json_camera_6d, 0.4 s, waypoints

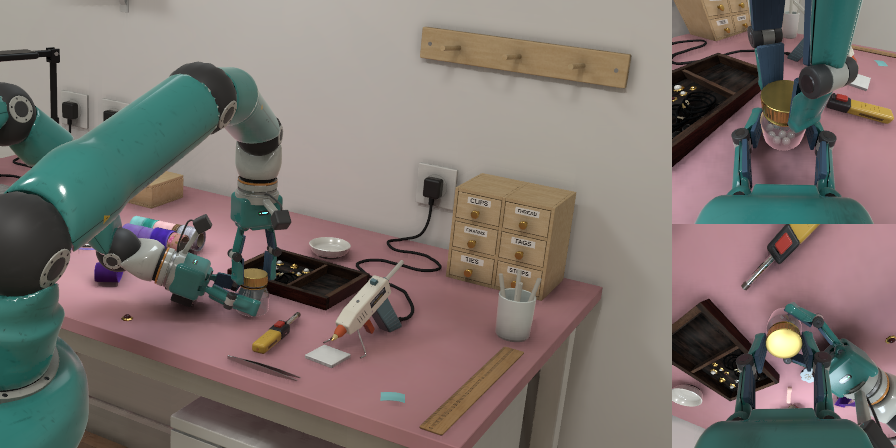R -134 78 1626, -7 95 32, -86 11 -50, 44. L -136 123 1641, 93 35 8, -3 31 -95, 52. Camera 1413, 7 -95 -31
{"right": {"position": [-0.134, 0.078, 1.626], "rotation": [0.503, 0.307, -0.808, -0.862, 0.108, -0.496], "gripper": 0.044}, "left": {"position": [-0.136, 0.123, 1.641], "rotation": [0.357, -0.884, -0.302, -0.035, 0.311, -0.950], "gripper": 0.052}}

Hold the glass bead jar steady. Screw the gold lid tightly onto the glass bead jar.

{"right": {"position": [-0.134, 0.080, 1.627], "rotation": [0.489, 0.308, -0.816, -0.870, 0.101, -0.483], "gripper": 0.062}, "left": {"position": [-0.136, 0.124, 1.641], "rotation": [0.358, -0.885, -0.299, -0.019, 0.313, -0.950], "gripper": 0.063}}
